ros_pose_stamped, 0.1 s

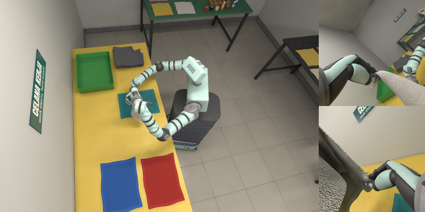R 566 179 198, -44 86 -25, 89 46 3, 0, tips 14 33 105, 18 43 106, 3 41 106. L 530 236 471, 26 -48 -84, -38 75 -54, 0, tips 15 -32 105, 19 -45 106, 3 -39 104. Base. Camera 381 929 1532, -3 -50 -87, -99 -10 9
right_pose: {position: {x: 0.5665, y: 0.1787, z: 0.1980}, orientation: {x: -0.403, y: -0.681, z: -0.328, w: 0.516}}
right_gripper: {position: 0.0000}
right_thumb: {thumb_x: 0.0136, thumb_y: 0.0330, thumb_z: 0.1046}
right_index: {index_x: 0.0184, index_y: 0.0432, index_z: 0.1059}
right_middle: {middle_x: 0.0028, middle_y: 0.0412, middle_z: 0.1058}
left_pose: {position: {x: 0.5303, y: 0.2364, z: 0.4710}, orientation: {x: -0.226, y: 0.932, z: -0.275, w: 0.071}}
left_gripper: {position: 0.0000}
left_thumb: {thumb_x: 0.0149, thumb_y: -0.0322, thumb_z: 0.1048}
left_index: {index_x: 0.0185, index_y: -0.0452, index_z: 0.1064}
left_middle: {middle_x: 0.0034, middle_y: -0.0393, middle_z: 0.1039}
base: {forward: 0.0000, left: 0.0000, turn_left: 0.000}

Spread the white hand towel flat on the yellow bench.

right_pose: {position: {x: 0.5716, y: 0.1629, z: 0.2016}, orientation: {x: -0.414, y: -0.704, z: -0.324, w: 0.478}}
right_thumb: {thumb_x: 0.0198, thumb_y: 0.0748, thumb_z: 0.0754}
right_index: {index_x: 0.0131, index_y: 0.0121, index_z: 0.0858}
right_middle: {middle_x: 0.0050, middle_y: 0.0260, middle_z: 0.0960}
left_pose: {position: {x: 0.5296, y: 0.2388, z: 0.4685}, orientation: {x: -0.286, y: 0.914, z: -0.272, w: 0.088}}
left_thumb: {thumb_x: 0.0195, thumb_y: -0.0749, thumb_z: 0.0751}
left_index: {index_x: 0.0137, index_y: -0.0117, index_z: 0.0853}
left_middle: {middle_x: 0.0047, middle_y: -0.0281, middle_z: 0.0963}
base: {forward: 0.0000, left: -0.0001, turn_left: 0.000}
